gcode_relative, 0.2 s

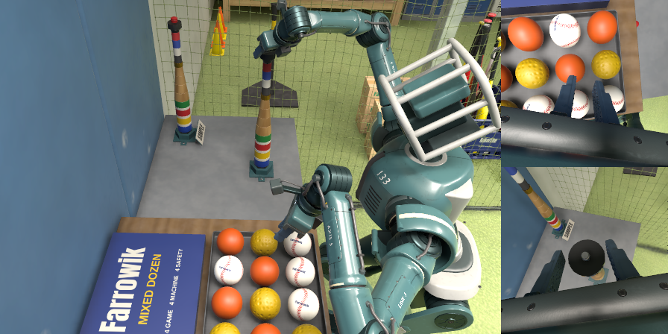R 486 -278 472, 44 -55 -71, -78 -63 0, 59. L 345 249 294, 42 -6 -91, -13 -99 0, 24. Base. Camera 305 870 1030, 14 -74 -66, -98 -21 2

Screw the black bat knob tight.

T1 G91 G1 X0.2 Y1.8 Z-0.5 A-0.1 B0.1 C20.9 S58.7
